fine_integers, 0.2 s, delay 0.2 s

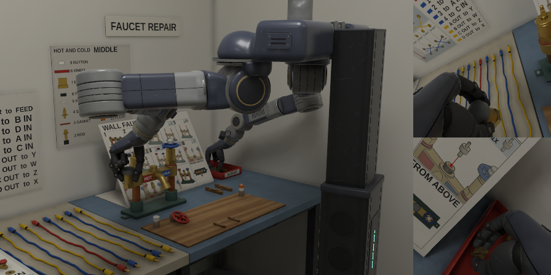R 558 -512 847, 1 0 -100, 100 -5 1, 12, tips 14 33 124, 23 59 125, 6 60 125, -10 43 56, -22 42 51. L 443 161 1006, 0 0 -100, -99 -13 0, 22, tips 15 -28 125, 24 -65 126, 6 -65 125, -10 -43 56, -22 -42 51. Base. Camera -394 1158 1380, 50 -84 -20, -86 -51 0
55837,-51156,84703,22720,21599,78,1161,1367,3261,12423,2336,5870,12482,591,5973,12536,-1031,4290,5566,-2190,4170,5097,44282,16146,100639,23611,-20707,50,2226,1478,-2779,12477,2378,-6505,12554,592,-6505,12549,-990,-4304,5595,-2182,-4163,5068,0,0,0

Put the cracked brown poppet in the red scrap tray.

55777,-51305,84235,22739,21631,40,0,1390,4061,12221,2334,5772,12484,593,5380,12344,-1044,4318,5525,-2149,4167,5103,44352,16081,100650,23606,-20703,32,722,1615,-4082,12172,2230,-5729,12350,670,-5873,12302,-1001,-4328,5588,-2108,-4080,5136,8,-1,-1
